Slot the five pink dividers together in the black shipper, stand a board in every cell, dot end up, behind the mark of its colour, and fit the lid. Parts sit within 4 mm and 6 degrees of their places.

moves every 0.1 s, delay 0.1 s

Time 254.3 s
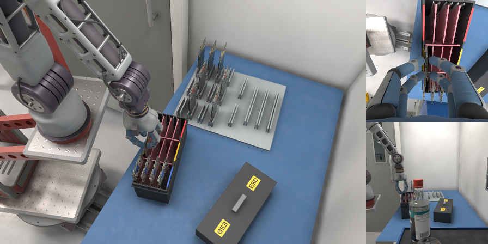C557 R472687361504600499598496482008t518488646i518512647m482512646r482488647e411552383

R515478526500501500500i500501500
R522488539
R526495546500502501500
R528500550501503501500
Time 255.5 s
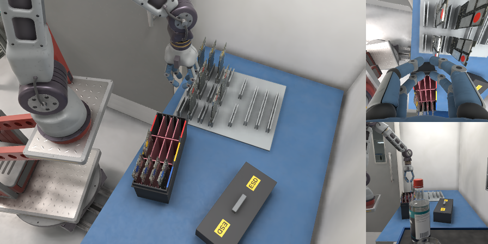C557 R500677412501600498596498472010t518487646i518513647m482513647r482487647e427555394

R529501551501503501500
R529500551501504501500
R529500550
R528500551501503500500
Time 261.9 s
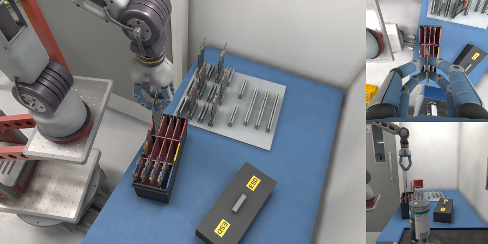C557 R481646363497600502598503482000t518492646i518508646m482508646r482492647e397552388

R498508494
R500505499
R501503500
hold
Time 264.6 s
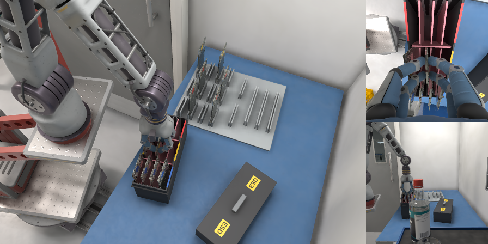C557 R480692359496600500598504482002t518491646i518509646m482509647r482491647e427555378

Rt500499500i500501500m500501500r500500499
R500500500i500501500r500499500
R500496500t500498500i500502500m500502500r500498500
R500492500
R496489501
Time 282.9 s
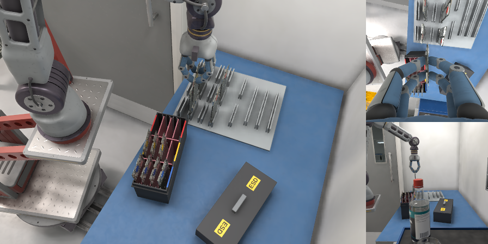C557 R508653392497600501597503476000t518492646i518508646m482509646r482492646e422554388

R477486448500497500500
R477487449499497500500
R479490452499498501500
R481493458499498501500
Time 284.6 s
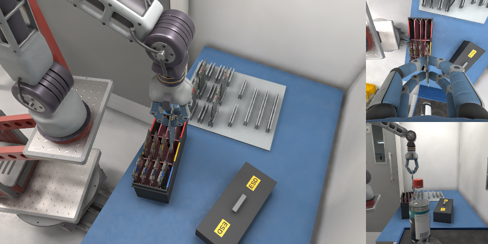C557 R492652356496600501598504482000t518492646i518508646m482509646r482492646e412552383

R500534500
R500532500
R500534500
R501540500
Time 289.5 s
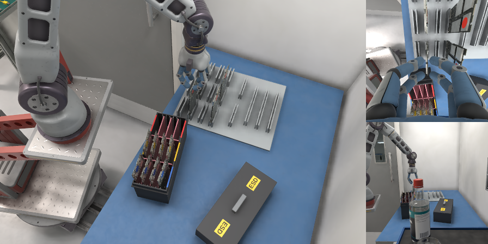C557 R508683412499600499593501463010t518487646i518513646m482513646r482487647e438559396

R500515501
R500515500r500499500
R500515500
R500511500
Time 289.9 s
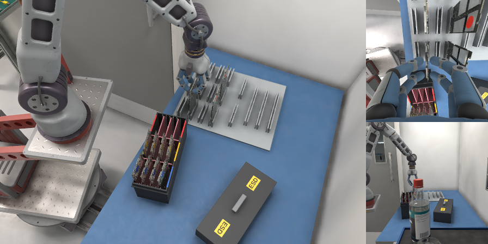C557 R508688412499600499593501463011t518486646i518514646m482513646r482486647e441560397

R500506500
hold
hold
hold
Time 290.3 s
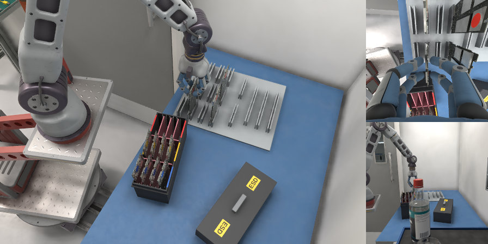C557 R508691412499600499593501463011t518486646i518514646m482513646r482486647e443561397

R500501500t500502500i500497500m500497500r500504499
Rt500504500i500496500m500496500r500506499
R500501500i500496500m500496500r500505500
Rt500504500i500496500m500495500r500504500
Rt500504500i500496500m500495500r500499500
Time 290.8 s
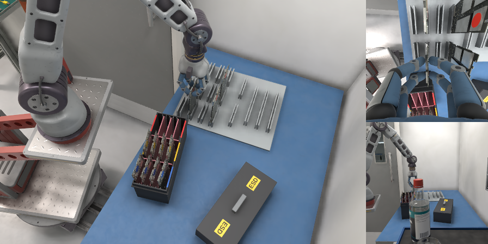C557 R508691412499600499593501463004t518490646i518510647m482510647r482490647e443561397

R500499500t500500501i500499500m500499500r500501500
R500493500t500504498i500493497m500493497r500509497
R500485500t500510495i500486493m500486493r500517493
R500474500t500513493i500481490m500480490r500521490
R499466499m500481490r500519490
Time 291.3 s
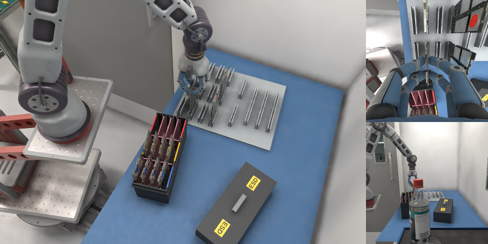C557 R508689412499600499593501463001t518491646i518509646m482509647r482492647e441560397

R495457495m500481490
R490453490500499500500
R481453483500497499500
R474457476500495499500
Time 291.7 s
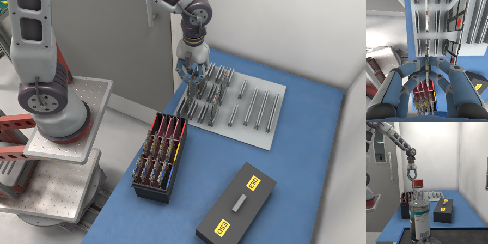C557 R506672410499600500593500464000t518492646i518508646m482509646r482492646e430556394

R468462470500493499500
R466467467499492499500
R463472464499492499500
R463475464499493499500
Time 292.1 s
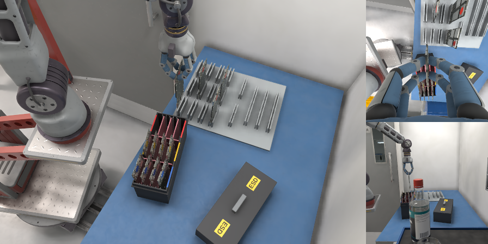C557 R494657399502600500596498472000t518492646i518508646m482509646r482492646e408552388

R466479467499494499500
R470484471499495499500
R478493478
R485501485
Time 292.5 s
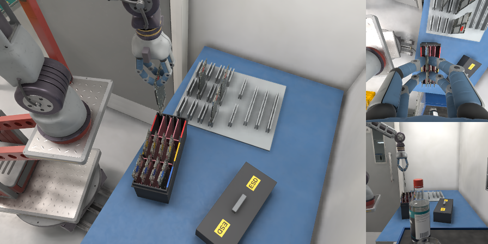C557 R480648386504600500598496481000t518492646i518508646m482509646r482492646e389552388

R493506493500499501500
R498505497
R501504500
R500502500
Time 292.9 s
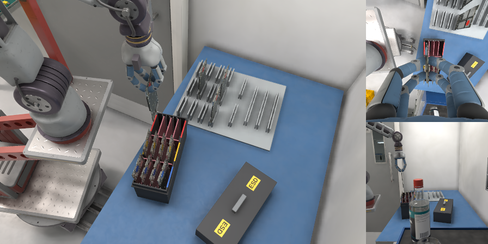C557 R476649382503600500598497482000t518492646i518508646m482509646r482492646e385553389

hold
hold
hold
R500508500499500500500
R501517500498501500500
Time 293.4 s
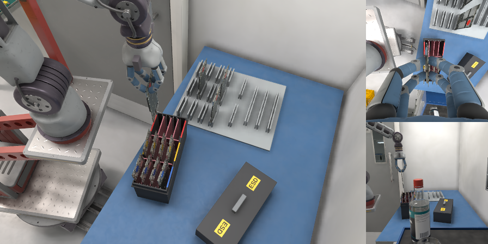C557 R476649382503600500598497482000t518492646i518508646m482509646r482492646e386553388

R501528499
R501534499
R500535500
R500532500
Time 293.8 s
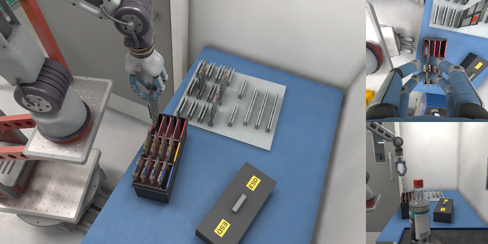C557 R477659381503600498598497481000t518492646i518508646m482509646r482492646e391552388

R500535500
R500540500
R500544500
R500544500
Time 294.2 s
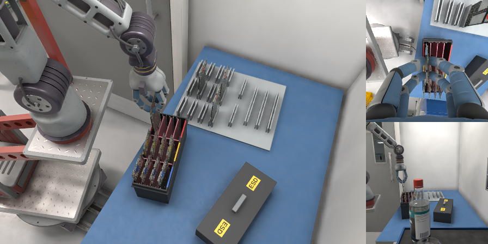C557 R477674381503600498598497482000t518492646i518508646m482509646r482492646e401552387

R500539500
R499530500
R500519500
R500511500
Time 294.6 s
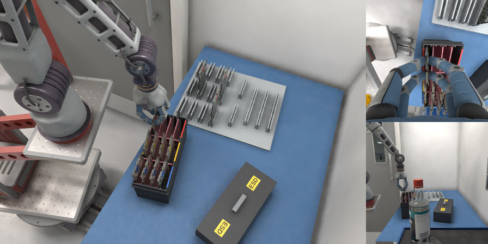C557 R476690381503600498598497482000t518492646i518508646m482509646r482492646e415553386

hold
hold
hold
R500500500
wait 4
Ri500483492m500480489r500518491
R500500500
hold
Rt500508496i500488495m500486493r500513494
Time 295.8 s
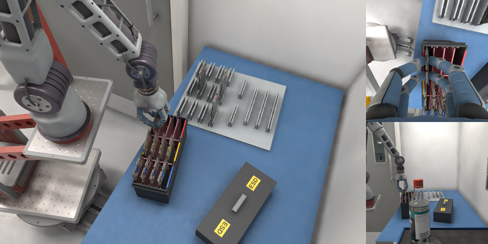C557 R476692381503600498598496482002t518491646i518509646m482509647r482492646e418553386

Rt500502499i500496499m500496499r500504499
R500501500t500499500i500501500m500501500r500499500
hold
Rt500499500m500501500
R499501501i500501500r500499500
R499499501t500499500m500501500
R500492500i500501500
R500483500
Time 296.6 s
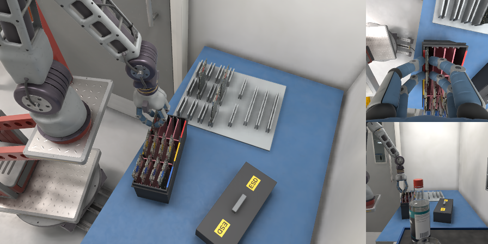C557 R476692382503600498598496482005t518489646i518511646m482511647r482490647e418553386

R501473501
R505469503t500499500m500501500r500498500
R517472507500501500500i500501500
R529479513500502500500t500499500
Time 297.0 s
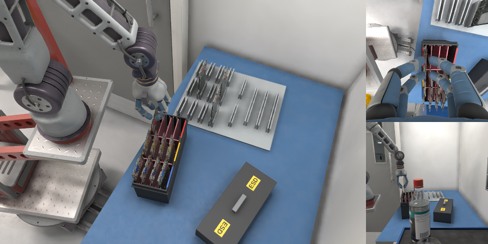C557 R478681382504600498598496481006t518489646i518511646m482512647r482489647e409552387

R542489518500504501500t500499500m500501500
R549495522501505502500
R554500524501507502500i500501500
R554500524501507501500
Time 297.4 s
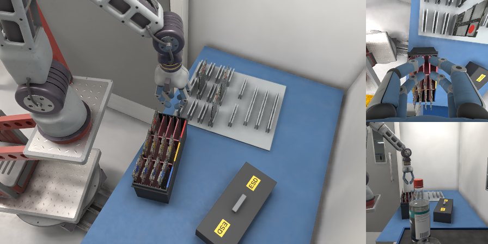C557 R495677390501600498597498476008t518488646i518512646m482512647r482488647e418553388

R554501524501507501500
R552501523502507501500
R548503521501506500500
R541505518501504500500
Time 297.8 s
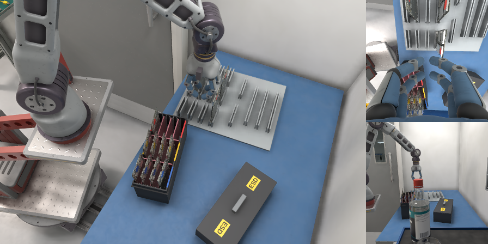C557 R516678399499600499594501466009t518488646i518513646m482513647r482488647e438559391

R529509513
R518511507501501500500
R508509503
R502506501
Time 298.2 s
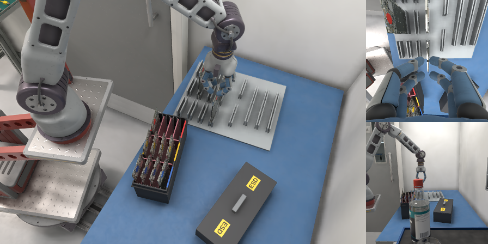C557 R527681404499600500593501463009t518488646i518513646m482513647r482488647e450564394

R500503500
R500502500
hold
hold
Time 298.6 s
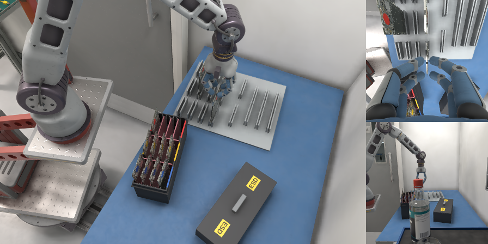C557 R527683404499600500593501463009t518488646i518513646m482513647r482488647e451565394

R500501500t500499501i500501501m500501500r500499500
R500505500t500498501r500498500
R499511500i500501500
R499515500t500499500m500501500r500499500
R500517500
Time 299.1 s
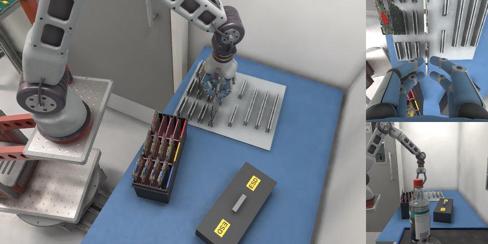C557 R527685404499600500593501463011t518486647i518514647m482513647r482486647e452565394

R500515500
R500512500
R500506500
hold
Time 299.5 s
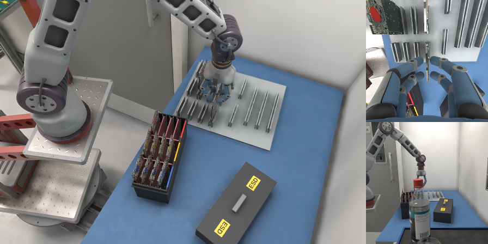C557 R527690404499600500593501463012t518486647i518514646m482514647r482486647e455567395

R500500500
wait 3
R500501500t500502500i500499500m500498500r500502500
Rt500505500i500496500m500495500r500505500
Rt500505500
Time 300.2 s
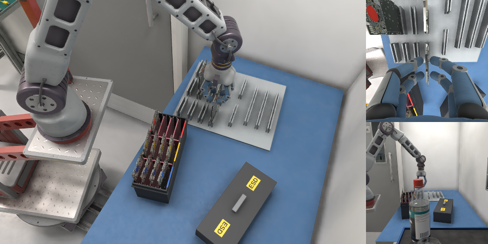C557 R527691404499600500593501463012t518486647i518514646m482514647r482486647e455567395

Rt500505500i500496500m500495500r500505500
Rt500505500i500495500m500494500r500505500
R500499500t500501500i500498500m500499500r500501500
R500494500t500505497i500493497m500492496r500508496
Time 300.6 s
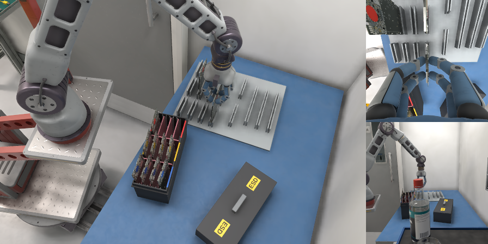C557 R527691404499600500593501463003t518491647i518510647m482510647r482491647e455567395

R500486500t500510494i500486492m500484491r500515492
R500476500t500515492i500481489m500479488r500520489
R499469500t500514493i500482491m500480490r500519490
R495462498t500513494
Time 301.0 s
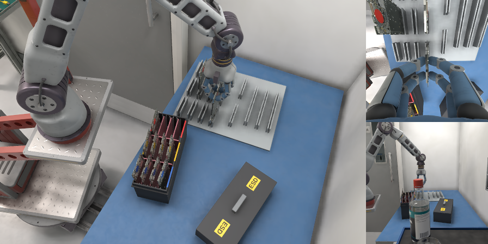C557 R527686404499600500593501463000t518492646i518509646m482508646r482492646e453566394

R490458495
R482456489500498500500
R474459485500496501500
R466463480500494501500
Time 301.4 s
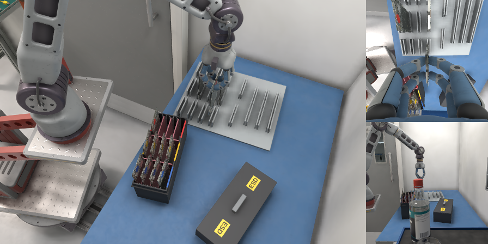C557 R524670402499600500593501464000t518492646i518509646m482508646r482492646e442560392

R462469478500494501500
R459473476500493501500
R459476476500493502500
R458478475501493502500
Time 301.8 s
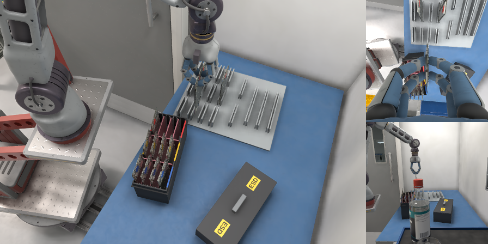C557 R509657394499600501596501472000t518493646i518509646m482508646r482492646e423554389

R458479475501494501500
R461483477500495501500
R467488481499496501500
R476497486
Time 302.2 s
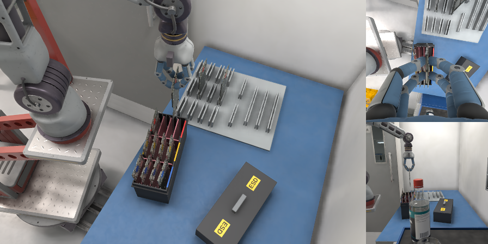C557 R492648384498600502598503481000t518493646i518509646m482508646r482492646e405552387

R484503491500499501500
R493506495
R498505498
R500504500
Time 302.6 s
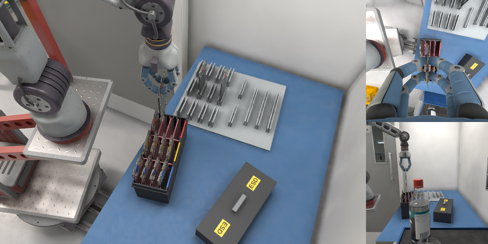C557 R485648380497600502598504483000t518493646i518509646m482508646r482492646e398552388

hold
hold
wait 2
R501508500500499500500
R501518500
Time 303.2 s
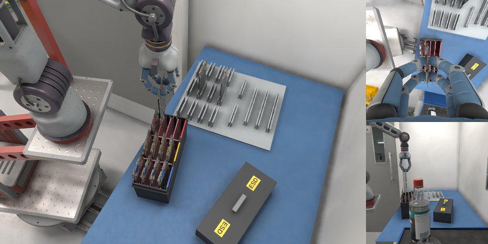C557 R485649380496600501598504483000t518493646i518509646m482508646r482492646e399552388

R501529500
R501534500499499500500
R501534500
R500532500
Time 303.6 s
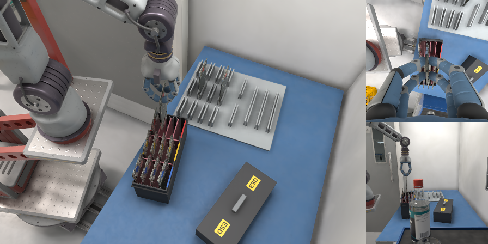C557 R485659380496600501599504484000t518493646i518509646m482508646r482492646e404552387

R500534500
R500540500
R500544500
R500545500
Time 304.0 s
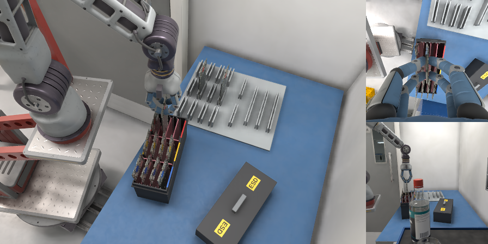C557 R485674380496600501599504485000t518493646i518509646m482508646r482492646e413552386

R500538500
R500530500500500501500
R500519500
R501511500
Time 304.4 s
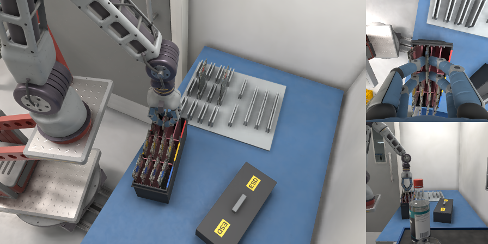C557 R485690380495600501599505485000t518493646i518509646m482508646r482492646e426555385

R500504500
hold
hold
R500500501t500509496i500486494m500486494r500514494
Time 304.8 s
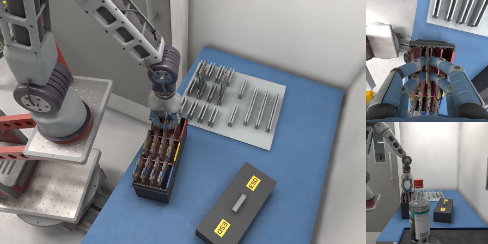C557 R485692379495600501599505485000t518493646i518509646m482508646r482492646e429556385

Rt500503499i500495498m500495498r500505498
Rt500499500i500501500m500501500r500499500
hold
R501500500t500499500i500501500
Rm500501500r500499500
R500496500t500498500i500502500m500502500r500498500
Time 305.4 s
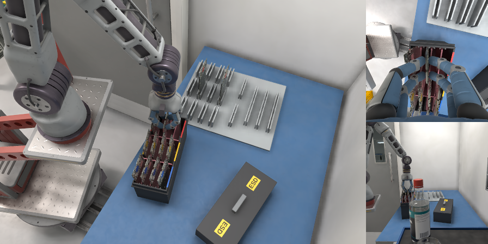C557 R485692380495600501599505485004t518491646i518511646m482510647r482490646e429556385

R499492500
R496489501
R493488502t500499500
R494485502t500499500r500499500
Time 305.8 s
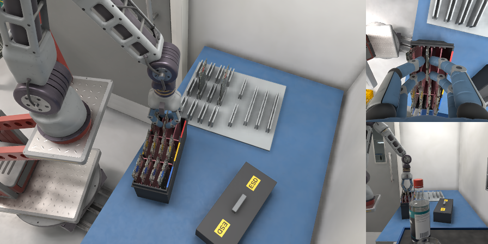C557 R485690380495600501599505485007t518489646i518512646m482512647r482488646e426555385

R498483501t500499500m500501500
R502478504t500499500
R505474509501501500500
R512477520500502500500
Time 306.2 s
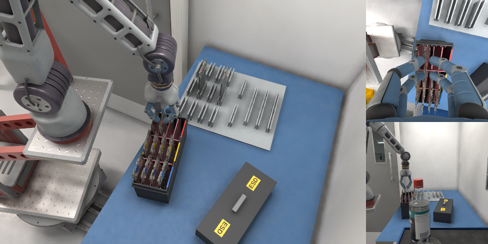C557 R483683381495600501599505485009t518488647i518513646m482513647r482488646e419553386

R519484531500503500500
R525493541500504500500
R527498545500505499500
R529502547500506499500
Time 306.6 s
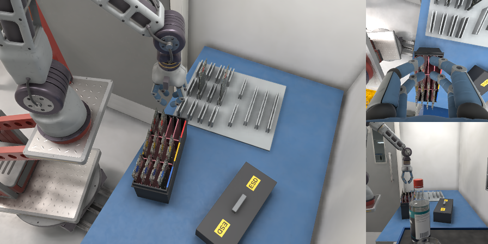C557 R490675392495600501598505481009t518487647i518513646m482513647r482488646e419553388

R528501547500506498500
R528502547500506498500
R528502547500506498500
R529503547500506499500
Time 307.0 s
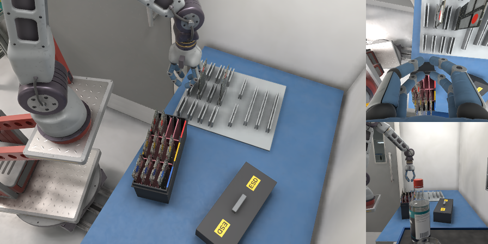C557 R502676411497600500596502473009t518487647i518513646m482513647r482488646e430556394

R528502546501506499500
R525504541501505499500
R521507535501504499500
R515510524500502499500
